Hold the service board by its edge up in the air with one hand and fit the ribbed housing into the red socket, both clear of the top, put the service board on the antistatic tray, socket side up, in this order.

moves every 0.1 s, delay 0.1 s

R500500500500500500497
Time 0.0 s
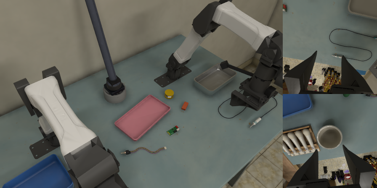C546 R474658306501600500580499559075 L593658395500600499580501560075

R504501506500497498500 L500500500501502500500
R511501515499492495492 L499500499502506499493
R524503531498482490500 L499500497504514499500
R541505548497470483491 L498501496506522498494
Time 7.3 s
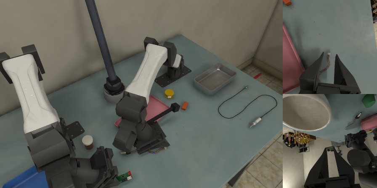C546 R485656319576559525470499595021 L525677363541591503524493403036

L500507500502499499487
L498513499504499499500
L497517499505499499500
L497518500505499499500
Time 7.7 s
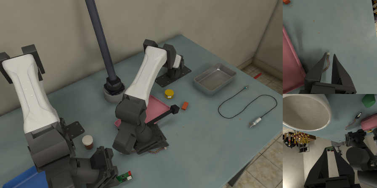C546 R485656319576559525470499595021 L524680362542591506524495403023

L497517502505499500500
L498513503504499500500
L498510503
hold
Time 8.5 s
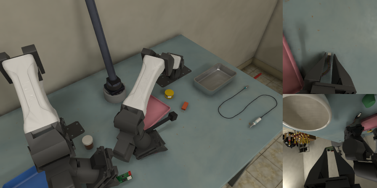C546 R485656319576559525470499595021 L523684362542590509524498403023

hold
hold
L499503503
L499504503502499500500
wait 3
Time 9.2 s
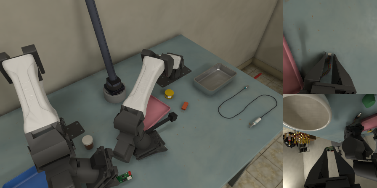C546 R485656319576559525470499595021 L523685362543590510524499403023

hold
hold
L500502503501499500494
hold
hold
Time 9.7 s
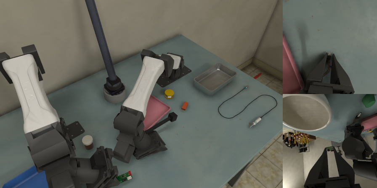C546 R485656319576559525470499595021 L524685362543590510524499403017

L499502502
L499502502
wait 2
L499502502501499500497
L498502502
hold
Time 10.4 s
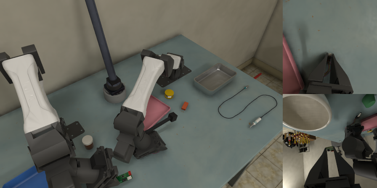C546 R485656319576559525470499595021 L523685362543590510524499403014

hold
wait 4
L499501502501499501494
hold
hold
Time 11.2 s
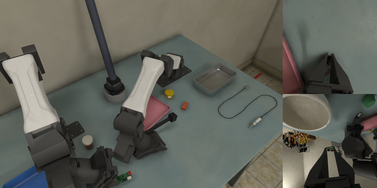C546 R485656319576559525470499595021 L523685362543590510524499403010

hold
hold
L499501502501500500497
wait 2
L503498503
L508496505501500499500
L518494507502500497500
L527493507501500495500
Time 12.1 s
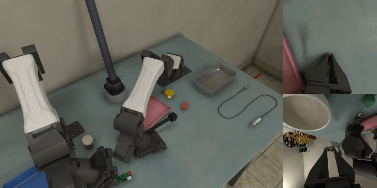C546 R485656319576559525470499595021 L525685364544589512525501403009

L534495507501501494500
L536497506500502493500
L529500502
L520501498498503496500
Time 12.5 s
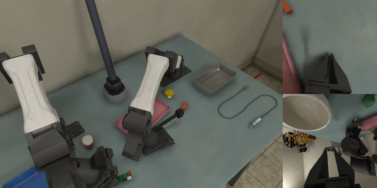C546 R485656319576559525470499595021 L534684368548586516526503403009

hold
L505500494497502498512
hold
hold
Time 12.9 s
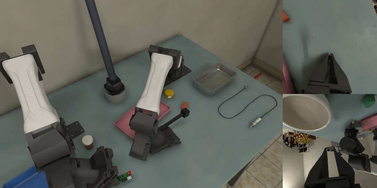C546 R485656319576559525470499595021 L537685368550585514525502403021

hold
L501498497
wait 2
L499499501500497500500
L497499504500494500500
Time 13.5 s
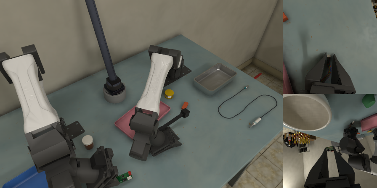C546 R485656319576559525470499595021 L537685367550585514525501403021

L495500505500491501500
L496502507501490501500
L496503506502492501500
L498503505
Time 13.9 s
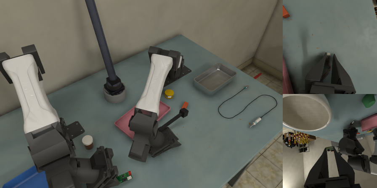C546 R485656319576559525470499595021 L536685367549586516531500405021

L499503505
hold
hold
hold
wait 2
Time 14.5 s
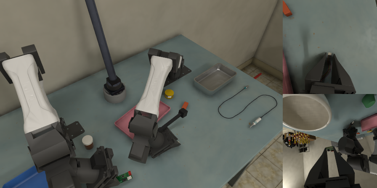C546 R485656319576559525470499595021 L536685367549586517532501405021

L501502504502498500500
hold
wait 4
L500501503501498500496
hold
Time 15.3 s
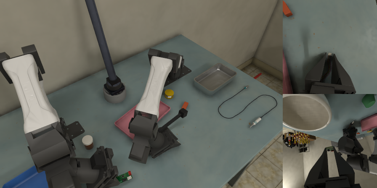C546 R485656319576559525470499595021 L536685368549585518533501406021

hold
hold
L500501503502499500496
hold
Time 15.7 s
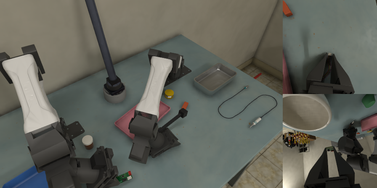C546 R485656319576559525470499595021 L537685368549585518533501406013

hold
hold
hold
L500502503501499500495
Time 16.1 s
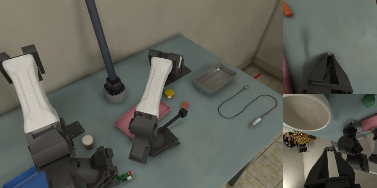C546 R485656319576559525470499595021 L537685368549585519533502406013

hold
hold
hold
L500502501500499501497
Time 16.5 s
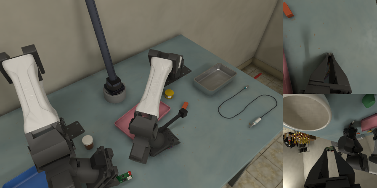C546 R485656319576559525470499595021 L537685368549585519533502406010

L500502501500499501505
hold
hold
L498502500
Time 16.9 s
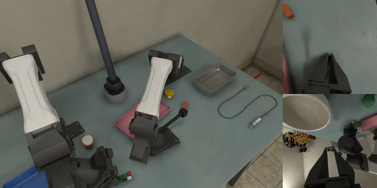C546 R485656319576559525470499595021 L537685369549585520533503406009

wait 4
L498499499498499501500
L498494499497497502500
L499484500491490503500
L500474500484481505500
L502467503476468507500
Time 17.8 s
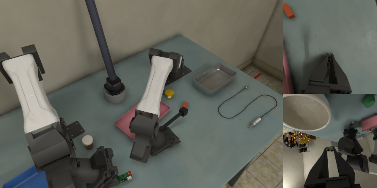C546 R485656319576559525470499595021 L537682368547587518538498408009

L503465505471455509500
L503465507468443511500
L502465507466436513500
L500468507469433514500
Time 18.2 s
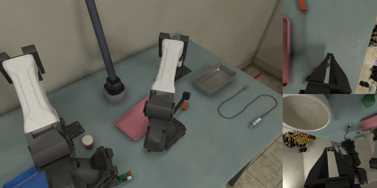C546 R485656319576559525470499595021 L541670369532594509574481436009

L498471507472432514500
R502499501 L497476506477432515500
R504499503 L496480505482432515500
R512501513500499498500 L496482505488430516500
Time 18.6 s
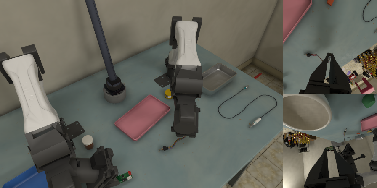C546 R486656319576559526469498595021 L544661372517599500599483496009

R523504526500498498500 L497484505492428516500
R535505540501497497500 L497484507496428517500
R545506548501498497500 L497484509499429516500
R551506550500499496500 L497487509502430516500
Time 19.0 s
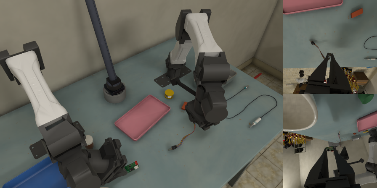C546 R495659335575558533461497592021 L546657374505600503580494560009

R555506550500500496500 L498490508504431517500
R557504548499501495500 L498493507506429518500
R559503548499502494500 L499494506507428518500
R560503548499502494500 L499496503505429518500
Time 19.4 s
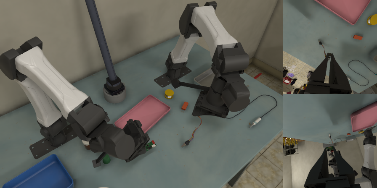C546 R510662353573556539455496589021 L548655379486599502522501598009

R560504547500503494500 L500497499502432516500
R558502542500503494500 L498499494500440513500
R552499535 L497500489498450510500
R543494522500505495500 L496501485497465507500
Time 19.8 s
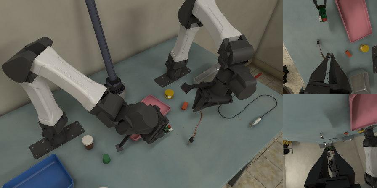C546 R523665367573554541453497588021 L548656381477597496473498596009

R532492511 L496501484
R520493502
hold
R506497498 L499498493
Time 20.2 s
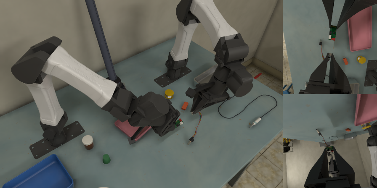C546 R530663370576552539455498589021 L547656378475596490457498590009

L499498496498497501500
hold
hold
hold
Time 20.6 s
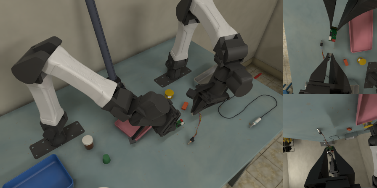C546 R531663370576552539456498590021 L547656378475596489456498590009

L499498497
hold
hold
hold
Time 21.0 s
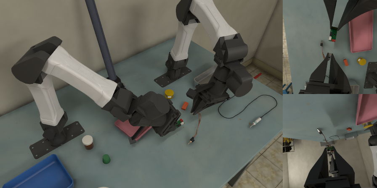C546 R531663370576552539456498590021 L547656378475596489455499589009

hold
hold
hold
hold
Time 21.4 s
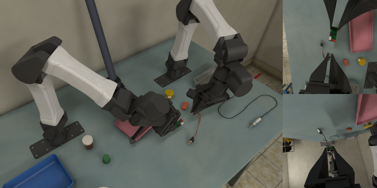C546 R531663370576552539456498590021 L547656378475596489455499589009

hold
hold
hold
hold
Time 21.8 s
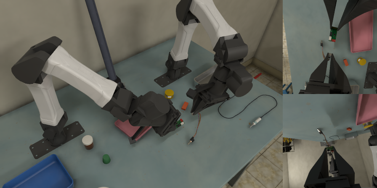C546 R531663370576552539456498590021 L547656378475596489455499589009

hold
hold
hold
hold
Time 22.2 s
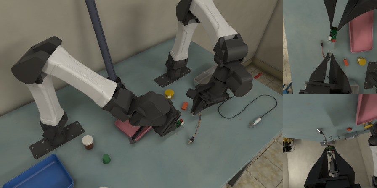C546 R531663370576552539456498590021 L547656378475596489455499589009

hold
hold
hold
hold
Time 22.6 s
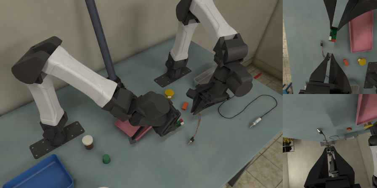C546 R531663370576552538456498590021 L547656378475596489455499589009

hold
hold
hold
L495500496
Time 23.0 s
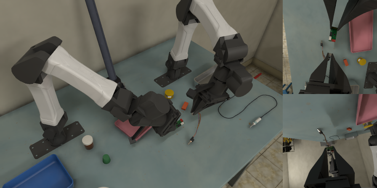C546 R531663370576552538456498590021 L547656378475596489455499589009

L491501495498499501500
L486503493497499502500
L483504492496499502500
L483504491495498502500
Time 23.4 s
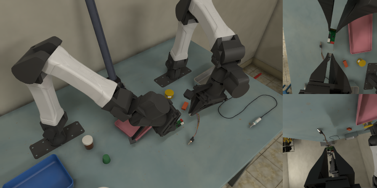C546 R531663370576552538456498590021 L544658378474596489456498590009

L486502490495498502500
L491500491
hold
hold
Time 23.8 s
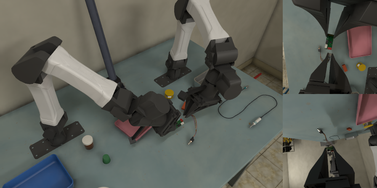C546 R531663370576552538456498590021 L540659376473595486456500590009

hold
hold
hold
hold
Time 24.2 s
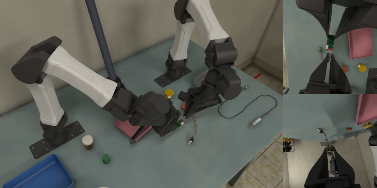C546 R531663370576552538456498590021 L540659376473595486455501589009

hold
hold
hold
hold
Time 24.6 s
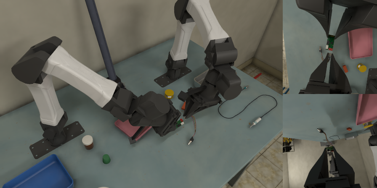C546 R531663370576552538456498590021 L540659376473595486455501589009

hold
hold
hold
hold
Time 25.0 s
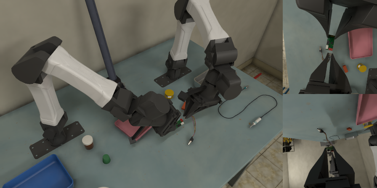C546 R531663370576552538456498590021 L540659376473595486455501589009

hold
hold
hold
hold
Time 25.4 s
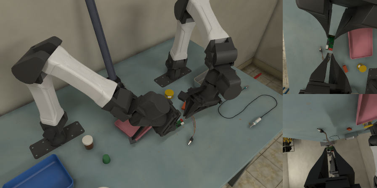C546 R531663370576552538456498590021 L540659376473595486455501589009

hold
hold
hold
hold
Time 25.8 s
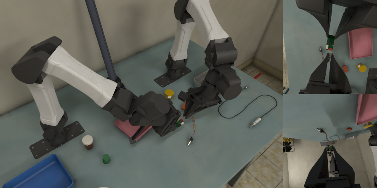C546 R531663370576552538456498590021 L540659376473595486455501589009

R504498498500501498500 L498498497
R505497498 L498498496498499502500
R506496498499501497500
R505496499 L498498495497499502500
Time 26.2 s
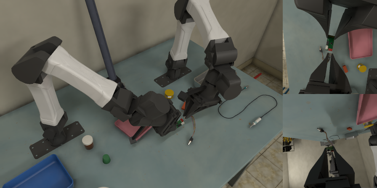C546 R531662369577551538456499590021 L540659375473595485455501589009

R505496498
hold
hold
L499497497
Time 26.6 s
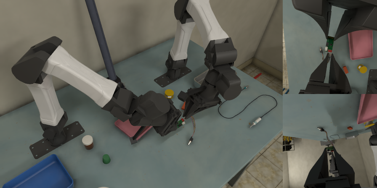C546 R532662369577551538456499590021 L540659375473595484455502589009

hold
hold
R504498499500500498500 L498497497
L498497496498499501500
hold
R504498500
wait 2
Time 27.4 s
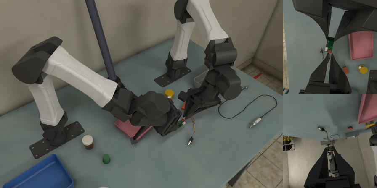C546 R532662369577551538456500590021 L540659375473595484455502589009

hold
L498497496
R504497500500500498500 L499497496497500501500
hold
hold
hold
L498497496
hold
hold
L498497495
hold
L498498494
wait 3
L498497495
hold
hold
R504497499 L497497493497501502500
R505496499500500497500 L495497492496501501500
R506495500 L494497491496501502500
R507494501500500496500 L494496492
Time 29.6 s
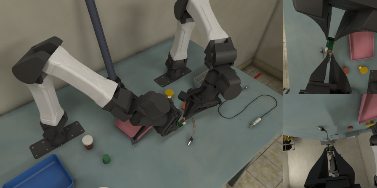C546 R532662369577551538456500590021 L539659374473595483455503589009

R509491502500499494500 L493495492495501504500
R511487503500499492500 L490494491495502506500
R515481504500498490500 L487492490494502507500
R518475505500497487500 L484490489493503509500
R522466507499495483500 L479489487492505511500
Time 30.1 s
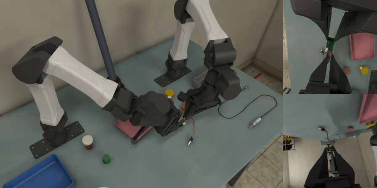C546 R532662369578550538456500590021 L539659374473595483456504590009

R526458509499494480500 L474487485491506513500
R530451511499493476500 L470485485490507515500
R533444513499492473500 L467483484489507517500
R536439514499491470500 L465481484488508518500
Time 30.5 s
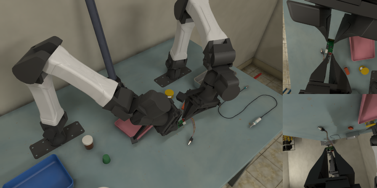C546 R533661370578551537456501590021 L538659374472595483457504590010

R538434515499490468500 L464479484488508519500
R538433514499490467500
L466479484488507520500
hold
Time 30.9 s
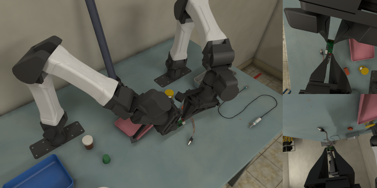C546 R535657371580547539455504589021 L533657373465592481460504592005

L473482485489506516510
L480487489492504512504
hold
hold
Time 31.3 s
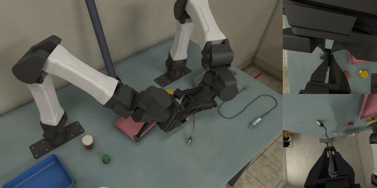C546 R535657371580547539454504589021 L533657372465592480460505592008

R500500500500500500500 L500500500500500500500
hold
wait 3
L499497500
L501493501500500501506
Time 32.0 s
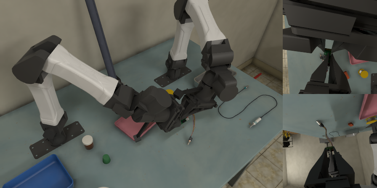C546 R535658371579548539455503589021 L534657372466592480460505591008

L507486505
R502496501 L515479511500501501515
R501495502 L531476520
R498492504501498499500 L547476530501502501510
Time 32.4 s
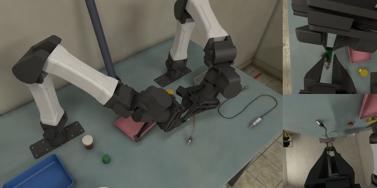C546 R535658371579548539454503589021 L539652373467592478458506590024

R491482510501495499500 L562480537
R482472518502491499500 L571485540502505501507
R472462528503487500500 L574490540500506500500
R464458536504483501500 L570493538498507499504
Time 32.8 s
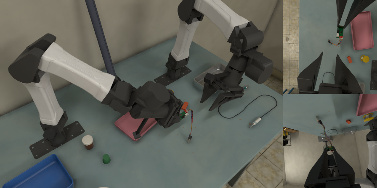C546 R532650374579545542451505587021 L563647380469592477454507589041

R457464543505482503500 L556494533497508498500
R450475548505481505500 L540495526496508497500
R445489552505481506500 L522496518
R445500552504482506500 L509498511
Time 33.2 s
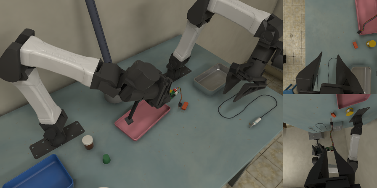C546 R521639387571542557437503577021 L580645387471592474457512590045

R450513543503484506500
R458524530500488506500 L499500503500503500500
R469538514497492507500
R476550501494495508500
